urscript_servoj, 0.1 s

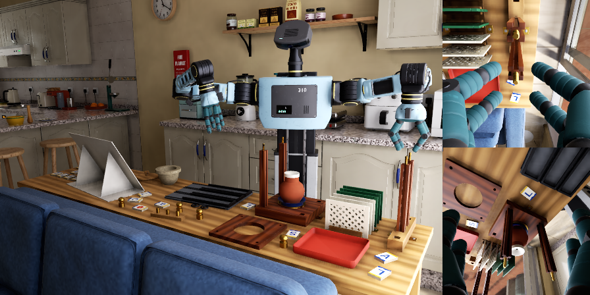R joints 106 73 -87 112 -68 98 34, 409 -274 340, -3 21 -98, -99 -16 0, 112, tips 19 -66 131, 19 66 131, -19 66 131, -19 -66 131. L joints 110 57 -104 76 100 -95 -93, 534 383 306, 0 0 -100, 36 93 0, 30, tips 18 23 131, 19 -23 131, -19 -24 131, -19 23 131. Torso joints 718. Base. Camera 1811 119 556, -95 -25 -20, -25 97 -2
servoj([1.8558, 1.2683, -1.5231, 1.9533, -1.1905, 1.7170, 0.5927]) # right
rq_move(0) # right
set_thumb([0.019, -0.066, 0.131]) # right
set_index([0.019, 0.066, 0.131]) # right
set_middle([-0.019, 0.066, 0.131]) # right
set_ring([-0.019, -0.066, 0.131]) # right
servoj([1.9252, 0.9914, -1.8214, 1.3229, 1.7426, -1.6606, -1.6265]) # left
rq_move(187) # left
set_thumb([0.018, 0.023, 0.131]) # left
set_index([0.019, -0.023, 0.131]) # left
set_middle([-0.019, -0.024, 0.131]) # left
set_ring([-0.019, 0.023, 0.131]) # left
set_torso([0.718])
set_base([0.000, 0.000, 0.0000])

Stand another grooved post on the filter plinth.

servoj([1.9187, 0.9990, -1.8244, 1.3363, 1.7387, -1.6498, -1.6211]) # left
rq_move(186) # left
set_middle([-0.019, -0.023, 0.131]) # left
set_ring([-0.019, 0.024, 0.131]) # left
